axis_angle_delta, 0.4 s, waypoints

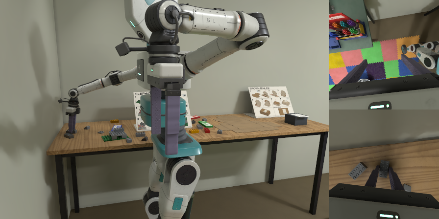R 542 -549 802, 13 -3 -99, -25 -97 0, 35. L 186 597 1091, 0 0 -100, 0 -100 0, 128. Base. Camera 308 1077 1257, -25 -95 -20, -97 25 1

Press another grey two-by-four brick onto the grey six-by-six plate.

right position: 0.0 0.0 0.7; rotation: -0.98 0.02 0.21 0.1; gripper: 2.1
left position: 0.0 0.0 0.0
